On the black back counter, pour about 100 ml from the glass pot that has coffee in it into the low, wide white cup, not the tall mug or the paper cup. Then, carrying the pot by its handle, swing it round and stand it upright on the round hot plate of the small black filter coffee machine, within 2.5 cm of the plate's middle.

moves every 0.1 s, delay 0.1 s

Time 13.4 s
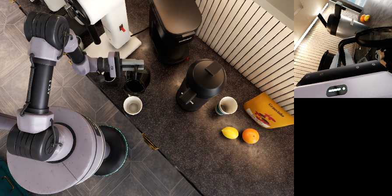C576 R498715343600503502498586449016e429633335

R498496491506501499500
R498497490506501499500
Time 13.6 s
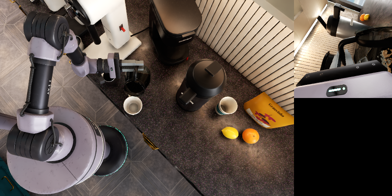C576 R498715341600502502499588453016e429633334

R498496491506501499500
R499495492506501498500
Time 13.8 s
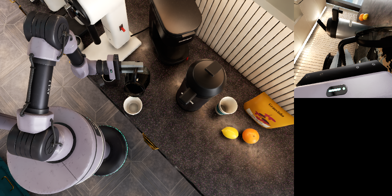C576 R498714339600501502499591458016e429633334

R499495492506500498500
R499496492505500499500
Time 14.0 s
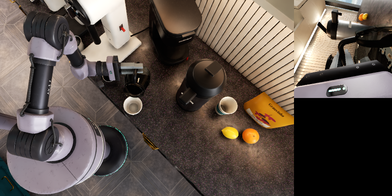C576 R498713337600500502501593463016e429633334

R499496493504501499500
R499497495503501499500
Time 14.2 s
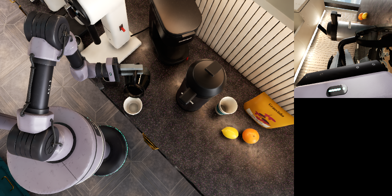C576 R497712336600499502502594467016e429633334

R499498496503500500500
R499497496503500500500
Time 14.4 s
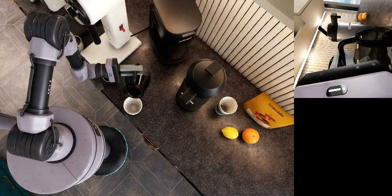C576 R497712335600499502502595469016e429633334

R499497496503500499500
R499497496503500499500
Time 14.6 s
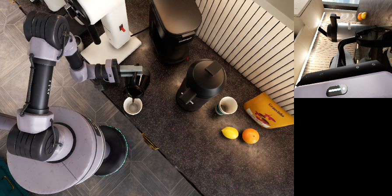C576 R497712334600498502502596472016e429633334

R499497496503501499500
R499497495503501499500
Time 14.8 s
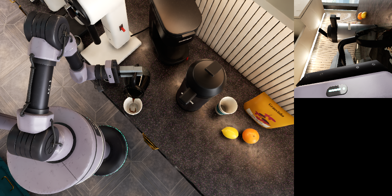C576 R497711334600497501503597474016e429633334

R499497495503500500500
R499496496503500500500
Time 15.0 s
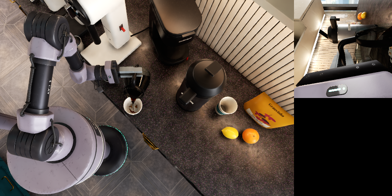C576 R497711333600497501503597477016e429633334

R499496496503500499500
R499497496503500499500
